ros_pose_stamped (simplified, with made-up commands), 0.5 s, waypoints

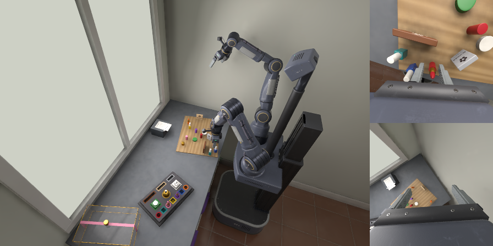R 462 -323 512, 41 -23 -88, -49 -87 0, 105. L 343 3 38, 0 0 -100, 29 -96 0, 37. Base. Camera 211 963 1169, 26 -67 -70, -93 -36 0
right_pose: {position: {x: 0.4625, y: -0.3227, z: 0.5117}, orientation: {x: 0.939, y: -0.246, z: 0.235, w: 0.060}}
right_gripper: {position: 0.1047}
left_pose: {position: {x: 0.3426, y: 0.0031, z: 0.0375}, orientation: {x: -0.989, y: -0.147, z: -0.001, w: 0.001}}
left_gripper: {position: 0.0373}
base: {forward: 0.0000, left: 0.0000, turn_left: 0.000}

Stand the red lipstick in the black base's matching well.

right_pose: {position: {x: 0.4625, y: -0.3225, z: 0.5118}, orientation: {x: 0.939, y: -0.246, z: 0.235, w: 0.061}}
left_pose: {position: {x: 0.3424, y: 0.0024, z: 0.0370}, orientation: {x: -0.989, y: -0.147, z: 0.000, w: 0.006}}
left_gripper: {position: 0.0003}
base: {forward: 0.0000, left: -0.0001, turn_left: 0.000}
